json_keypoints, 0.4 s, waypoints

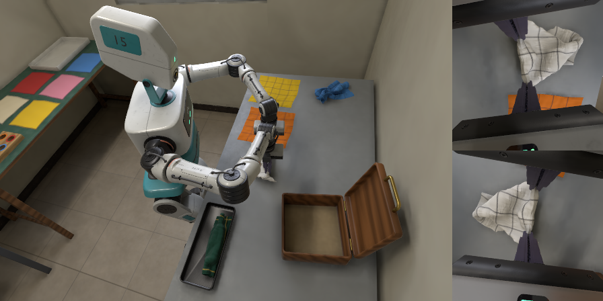R 442 -129 48, 0 0 -100, 98 -20 0, 2. L 467 -6 48, 0 0 -100, -98 21 0, 2. Base. Camera 380 -800 1052, -9 63 -77, 99 -3 -15
{"right": {"points": [441.5, -129.6, 167.7, 430.8, -126.9, 47.7, 452.7, -131.5, 47.7]}, "left": {"points": [466.8, -5.7, 168.3, 456.0, -3.8, 48.2, 477.9, -8.4, 48.3]}, "base": [0.0, 0.0, 0.000]}

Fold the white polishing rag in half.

{"right": {"points": [426.7, -127.7, 221.5, 416.2, -125.7, 101.5, 437.0, -130.6, 101.5]}, "left": {"points": [455.6, 0.2, 221.8, 445.9, 2.3, 101.8, 465.6, -2.2, 101.9]}}
